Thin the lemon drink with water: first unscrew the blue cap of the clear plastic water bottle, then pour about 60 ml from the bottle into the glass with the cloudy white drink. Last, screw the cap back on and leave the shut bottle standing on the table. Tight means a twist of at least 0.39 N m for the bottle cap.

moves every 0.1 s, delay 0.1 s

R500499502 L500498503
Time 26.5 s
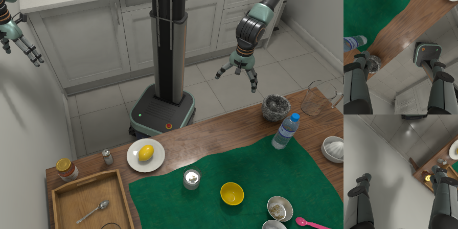C553 R361658441500600500591500459126t500425646i512574647m488574647e393617512 L562682432500600500409500541126t500575645i512426647m488426647e600578486

R500501502 L500499503e500501500
R500506502e500504499 L500504503e500507500
R499512502e499511499 L500511503e500513500
R499518501e499516499 L500516502e499517499
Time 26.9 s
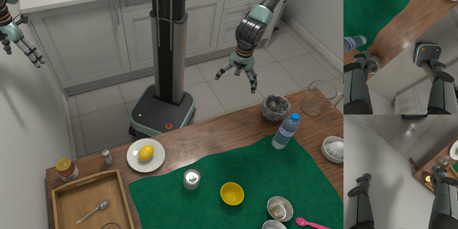C553 R361661441500600500591500459126t500425646i512574647m488574647e393620512 L562685432500600500409500541126t500575645i512426647m488426647e600581486

R499523501e500520499 L500522502e498516496
R500527501e500522500 L500526502e492503485
R500525502e500522500 L500525502e492505486
R499523502e500521500 L500522501e494511491
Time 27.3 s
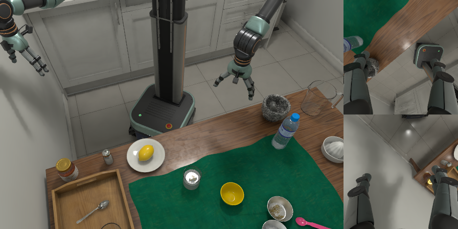C553 R361671441500600501591500459126t500425646i512574647m488574647e393627512 L562695432500600500409500541126t500575645i512426647m488426647e598585484

R499520502e500520499 L500519501e501523501
R500521502e500521499 L500520502e500521499
R501520502e500520499 L500520503e502525503
R500521502e500520499 L500520502e502525503
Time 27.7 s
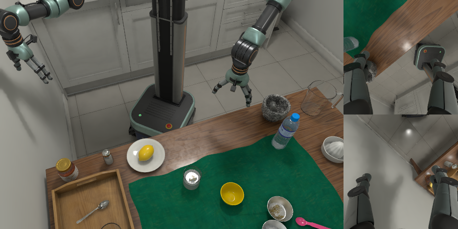C553 R361681441500600500591500459126t500425646i512574647m488574647e393638512 L562705432500600500409500541126t500575645i512426647m488426647e597593482

R499522502e500521499 L499521502e498518496
R499522502e499521499 L500521502e498518496
R499522501e500520499 L500520501e502525502
R500519502e500520499 L500518501e506533509
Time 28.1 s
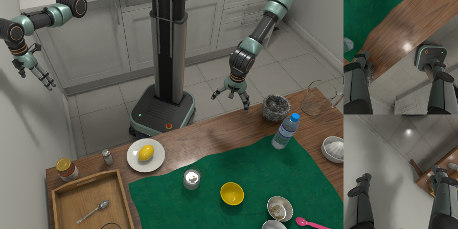C553 R361692440500600501591500459126t500425646i512574647m488574647e393650512 L562716432500600500409500541126t500575645i512426647m488426647e598606483

R500515502e499519498 L500515502e508540513
R500509502e499512498 L500509503e504526508
hold
hold
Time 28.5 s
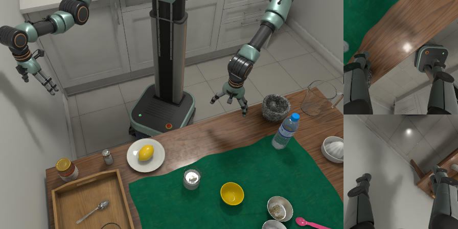C553 R361697441500600500591500459126t500425646i512574647m488574647e393656512 L562721432500600500409500541126t500575645i512426647m488426647e600617486

hold
hold
hold
R503499500500505500500t500501500i500499500m500499500 L501502500498500502500e500499499
R505498499499511499500t500505502i500496501m500496501 L500506497496501504500t500499500i500501500m500501500e500500500
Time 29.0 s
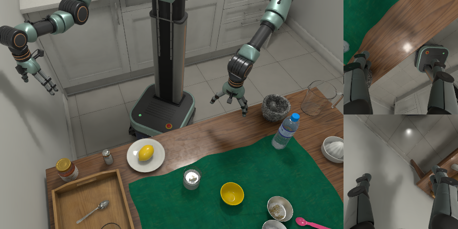C553 R361697441500600500591500458126t500425646i512574647m488574647e393656512 L562721432500600500409500541126t500575645i512426647m488426647e600617486

R507496497499519498500t500503500i500497500m500497500 L501510493494502507500t500496501i500504501m500504501e502507505
R509496496500525498500t500507502i500495501m500495501 L501514490491502509500t500497500i500503500m500503500e503511508
R512495494500530498500t500501499i500499499m500499499 L502516488488502510500t500495502i500504501m500504501e504513510
R513494494500534498500t500503501i500497501m500497501 L505516487485502510500t500499499i500501499m500501499e502507506
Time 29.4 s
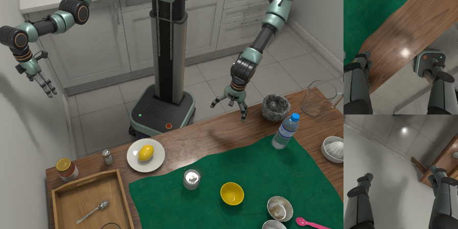C553 R364696439502600500577498436123t500430647i512570647m488570647e394655511 L562726428490599492410495543126t500572646i512429647m488429647e601619488

R514493493500536497500t500514503i500489503m500489503 L506514486483501510500t500496501i500503501m500503501e499495497
R514493493500536497500t500502499i500497499m500497499 L507511487481500510500t500500499i500501499m500501499e500500501
R513494494501536497500 L508507488480498509500t500496501i500504501m500504501e504509509
R513493494501536497500t500500497i500499498m500499498 L510504490479496508500t500499499i500501499m500501499e507520522
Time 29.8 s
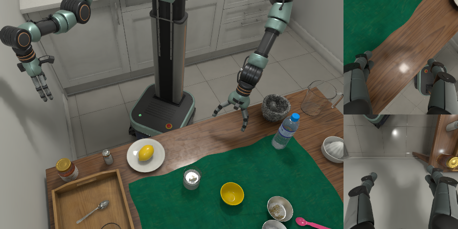C553 R371693435505600498534497406106t500439649i512562649m488562649e397653508 L564733421475592469412492546120t500569646i512432647m488432647e601621489

R514493494501535497500t500500499 L512502494479494508500t500496501i500503501m500503501e508524527
R515492494501536496500t500506500i500496500m500496500 L513500497478492508500t500500499i500501499m500501499e507526530
R514492494502536496500t500503500i500496500m500496500 L514497499478490506500t500496501i500503501m500503501e505525531
R513493494502537496500t500507500i500496500m500496500 L516495501478488504500t500500499i500501499m500501499e503527534
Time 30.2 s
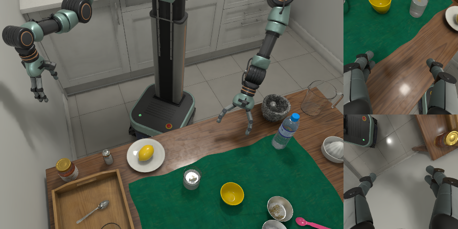C553 R377691431508600497482498402107t500437646i512561647m488561647e399651506 L569734417469574441409494541114t500566647i512435647m488435647e604629499

R513493494503536497500i500496500m500496500 L517492502480486503500t500496501i500503501m500503501
R513493495503535496500t500505500i500496500m500496500 L516491504481484503500t500500499i500501499m500501499
R514492494503536496500t500506500i500496500m500496500 L516490505481483502500t500496500i500503500m500503500
R514492495503536496500t500508500i500492500m500492500 L516489505483482502500t500500499i500501499m500501499
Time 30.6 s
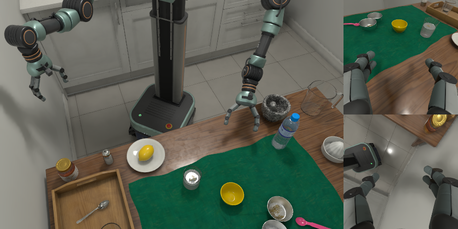C553 R383688428512599495433504426095t500444646i512557647m488557647e401648504 L577731416480550416402499522109t500564647i512437647m488437647e605640513

R514492495503535496500i500495500m500495500 L517489504485481502500t500496501i500503501m500503501
R514493494504535496500t500506500i500492500m500492500 L516490504486480501500t500500499i500501500m500501500
R514493494504536496500t500505500i500495500m500495500 L516491505487478500500t500497500i500503500m500503500
R513492494504535496500t500506500i500495500m500495500 L515492504488478500500t500500499i500501499m500501499
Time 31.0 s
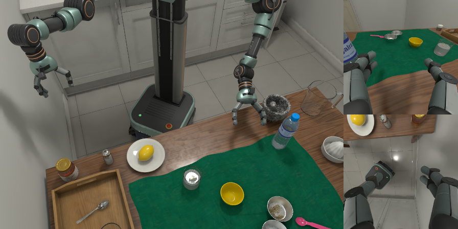C553 R390684424515599494403513478079t500452646i512548647m488548647e404646502 L586726418510527404401498490104t500561646i512440647m488440647e599655526

R514493495504536495500i500495500m500495500 L514494503490477501500t500495500i500503500m500503500
R514492495504536495500t500506500i500495500m500495500 L513496502492476501500t500499500i500501500m500501500
R514492495505535495500i500495500m500495500 L511498501494476501500t500497500i500503500m500503500
R514492494505536495500i500495500m500495500 L510500499496476501500t500500499i500501500m500501500
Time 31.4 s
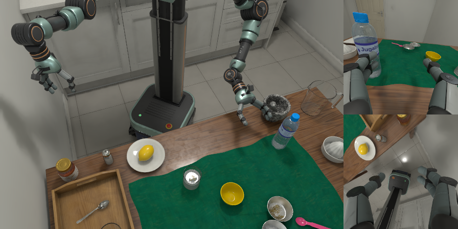C553 R396682422517598491405519525068t500458646i512543647m488543647e406644501 L592724419538515409408494460099t500558646i512442647m488442647e592665530

R514492494505536494500t500505500i500495500m500495500 L508503498499475502500t500496500i500503500m500503500
R514493495506535494500i500495500m500495500 L506504497501476502500t500500499i500501500m500501500
R514492495506535494500t500505500i500495500m500495500 L504505497504476503500t500497500i500503500m500503500
R513492495505534495500i500495500m500495500 L503506498506478503500t500501500i500499500m500499500
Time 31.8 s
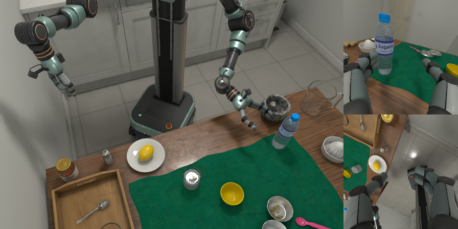C553 R403679418520597490438521576056t500464646i512537647m488537647e409641499 L597726418572515432432491427095t500556645i512444647m488444647e576680523

R512493497505531495500t500507498i500495499m500495499 L501505500507481503500i500499500m500499500
R511494498505526495500t500500499i500498500m500498500 L500505501507484502500i500499500m500499500
R508495499504520496500t500499500 L499504502505488502500
R504496500502513498500 L499502503504493501500
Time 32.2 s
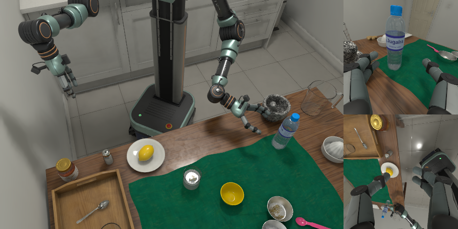C553 R408676415522597488477518596048t500468645i512533646m488533646e411639499 L598730418586524456455498411096t500557645i512444647m488444647e567684514

R502497501501506499500
L499499502
hold
hold
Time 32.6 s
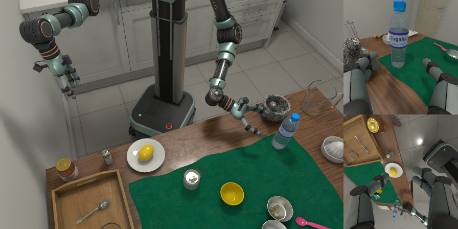C553 R409675415523597487485516598050t500466646i512533647m488533647e411639498 L598730418588526460459500409096t500557645i512444647m488444647e566685513

L500498501500499500500
hold
R499499503
R499498504
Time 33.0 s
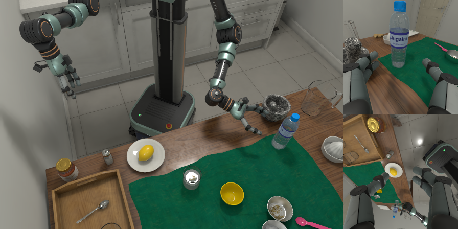C553 R409675415523597487485516598050t500466646i512533647m488533647e411639498 L598730418588526461459500409096t500557645i512444647m488444647e566685512

hold
hold
hold
L506500499t500497500i500501500m500501500
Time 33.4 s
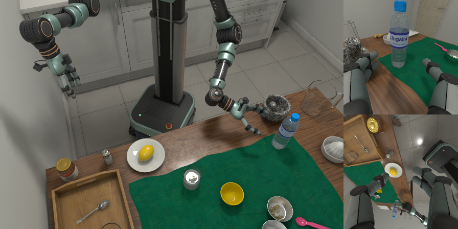C553 R409675416523597487485516598050t500466646i512533647m488533647e411640499 L598730418588526461459500409096t500557645i512444647m488444647e566685513

L514502497t500493500i500504500m500504500
L523505495t500498500i500501500m500501500
L529506493500501501500t500491501i500507501m500507501
L531507491t500501500i500503500m500503500
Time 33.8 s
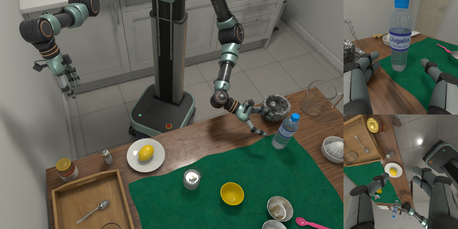C553 R409675416523597487485516598050t500466646i512533647m488533647e411640499 L605732416588526461459500409089t500553645i512446647m488446647e568683510

L530506490t500497500i500504500m500504500
L525505491t500486499i500512499m500512499
L521504493t500498500i500503500m500503500
L517504494t500501500i500502500m500502500
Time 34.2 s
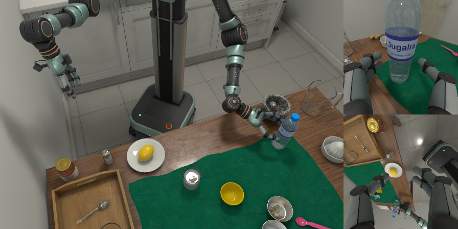C553 R409675416523597487485516598050t500466646i512533647m488533647e411640499 L618736412588526460459500409071t500544646i512455647m488455647e570680505

R499499502 L513502495i500497500m500497500
L506500498
L502499501
hold
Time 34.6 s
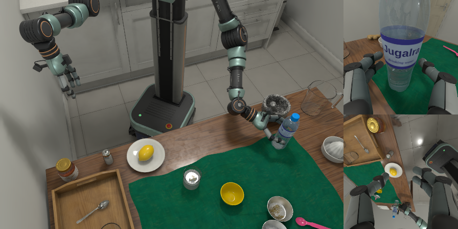C553 R409675415523597487485516598050t500466646i512533647m488533647e411640499 L622737409588526460459500409077t500548646i512454647m488454647e570679501

Lt500496500i500504500m500504500
L499498501t500495500i500505500m500505500
hold
Lt500496500i500505500m500505500
Lt500496500i500505500m500505500
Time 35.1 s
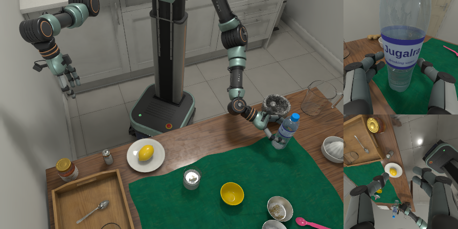C553 R409675416523597487485516598050t500466646i512533647m488533647e411640499 L622737409588526460459500409070t500544646i512457647m488457647e570679501

Lt500496500i500505500m500505500
Lt500495500i500505500m500505500
Lt500495500i500505500m500505500
Lt500500499i500505500m500500499
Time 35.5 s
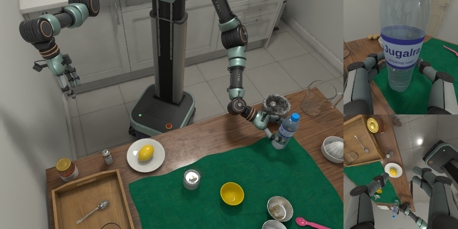C553 R409675416523597487485516598050t500466646i512533647m488533647e411640499 L622737410588526460459500409060t500540646i512462647m488462647e570679501

Lt500488498i500509499m500509499
Lt500475493i500518496m500519496
Lt500465488i500525493m500527493
Lt500467489i500525493
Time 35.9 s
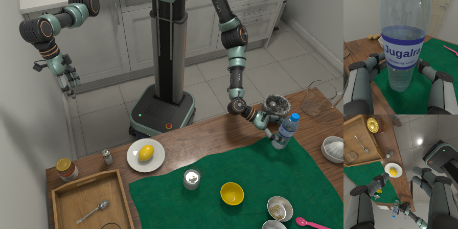C553 R409675415523597487485516598050t500466646i512533647m488533647e411640499 L622737409588526460459500409054t500536645i512465646m488465646e570679501

Lt500466489i500527493m500528493
hold
Li500526493
hold
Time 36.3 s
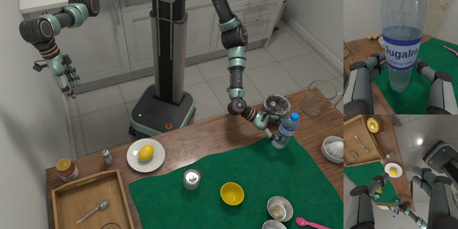C553 R409675415523597487485516598050t500466646i512533647m488533647e411640499 L622737409588526460459500409048t500533644i512468646m488467646e570679501

hold
hold
L499497502
L499497503
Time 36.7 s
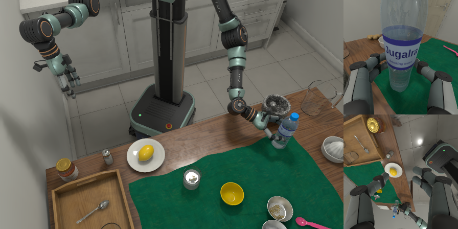C553 R409675415523597487485516598050t500466646i512533647m488533647e411640499 L622737409588526460459500409048t500533644i512468646m488467646e570679501

hold
hold
hold
L498493497499503499500
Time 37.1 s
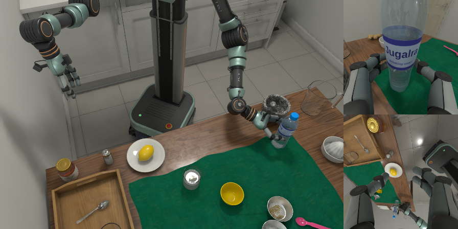C553 R409675415523597487485516598050t500466646i512533647m488533647e411640499 L622737410588527460459500409048t500533644i512468646m488467646e570679502

L497489493499506499500
L494485489498509499500
L490481486498512498500
L485478484498515498500
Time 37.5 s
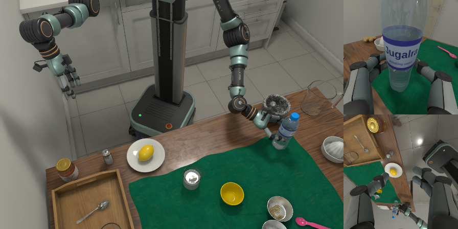C553 R409675415523597487485516598050t500466646i512533647m488533647e411640499 L621734406584525453451499413048t500533644i512468646m488467646e573678503

L481478483498518498500
L476479484499519498500
L472482487499518498500
L469485490499518498500
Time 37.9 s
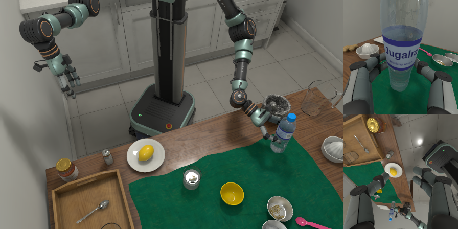C553 R409675415523597487485516598050t500466646i512533647m488533647e411640499 L611724397568521430428499430048t500533644i512468646m488467646e581674509

L467488493500518498500
L464490496501519499500
L462492499501519499500
L460494502501519499500
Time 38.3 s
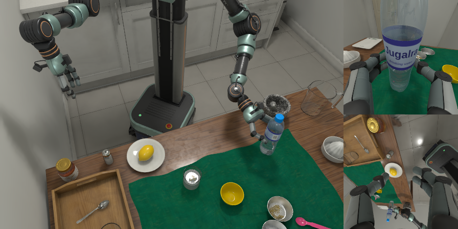C553 R409675415523597487485516598050t500466646i512533647m488533647e411640499 L596720394547521414412501452048t500533644i512468646m488467646e586671514

L458495503501519499500
L457496505501519499500
L458496507501518499500
L456497508501518499500
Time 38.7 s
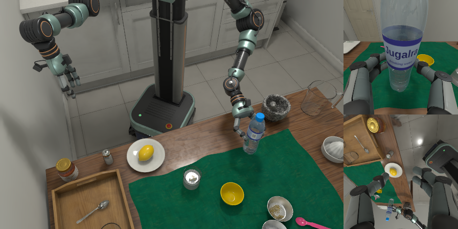C553 R409675415523597487485516598050t500466646i512533647m488533647e411640499 L579719395525522406403503475048t500533644i512468646m488467646e588669517

L456497509501518498500
L457497510501518498500
L456497510501519498500
L455497511501519498500
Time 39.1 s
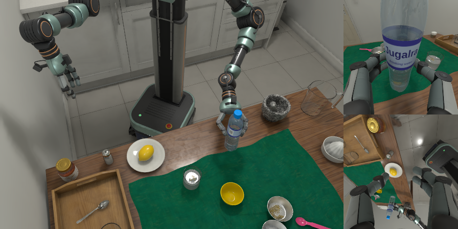C553 R409675415523597487485516598050t500466646i512533647m488533647e411640499 L557719399496523403400506506048t500533644i512468646m488467646e588669521

L455497511500518498500
L455497511500518497500
L455496510500519497500
L454496510501519497500
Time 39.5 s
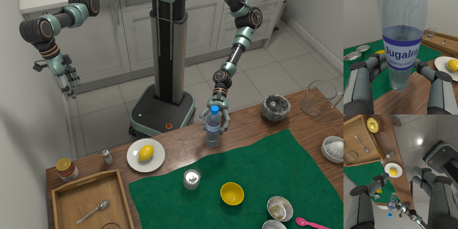C553 R409675415523597487485516598050t500466646i512533647m488533647e411640499 L539719403474525407405509529048t500533644i512468646m488467646e587671522

L453496510501518497500
L452495509500518497500
L450495508500519496500
L450493505500517496500
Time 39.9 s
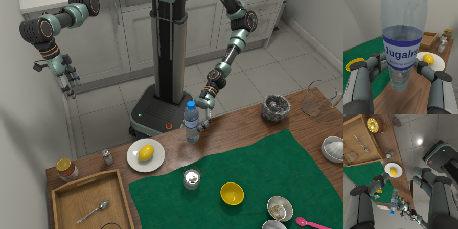C553 R409675415523597487485516598050t500466646i512533647m488533647e411640499 L515718407447527420420514558048t500533644i512468646m488467646e579677522

L450491502500516497500
L449489499499515497500
L449487497499514497500
L448488495499513497500
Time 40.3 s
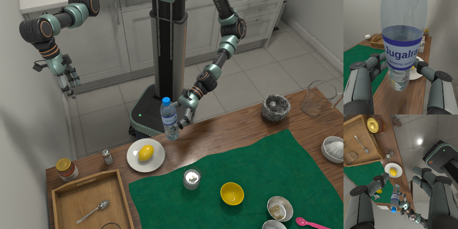C553 R409675415523597487485516598050t500466646i512533647m488533647e411640499 L496716408433530432434518573048t500533644i512468646m488467646e570684518

L448491495500511497500
L449495495500510497500
L449497495500509497500
L448498496501508497500
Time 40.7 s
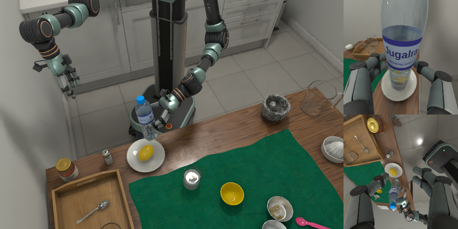C553 R409675415523597487485516598050t500466646i512533647m488533647e411640499 L473713406424533444448521583048t500533644i512468646m488467646e550691511

L449499499501507498500
L448503502502508498500t500470490m500526492
L451509506503508497500
L452510509503507497500
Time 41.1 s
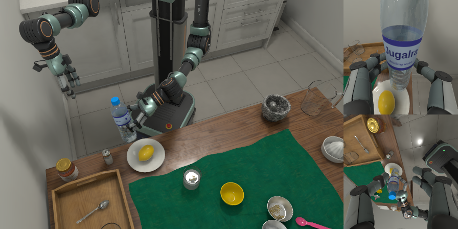C553 R409675415523597487485516598050t500466646i512533647m488533647e411640499 L447715405418537456461520590048t500533644i512468646m488467646e524691504

L453510511503507497500
L457505510502507498500
L463501508501506498500
L472498506500504498500
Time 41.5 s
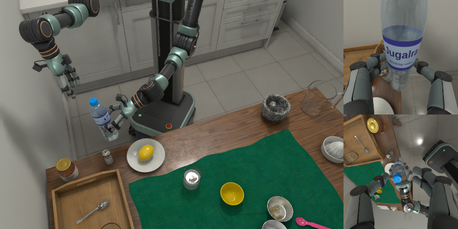C553 R409675415523597487485516598050t500466646i512533647m488533647e411640499 L427719409416542466472518594048t500533644i512468646m488468646e510688500

L482496504500503499500
L492496502
hold
hold
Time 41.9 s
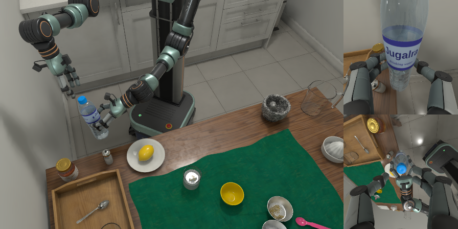C553 R409675415523597487485516598050t500466646i512533647m488533647e411640499 L420718410415543470475518595048t500533644i512468646m488468646e506686499

hold
hold
hold
hold
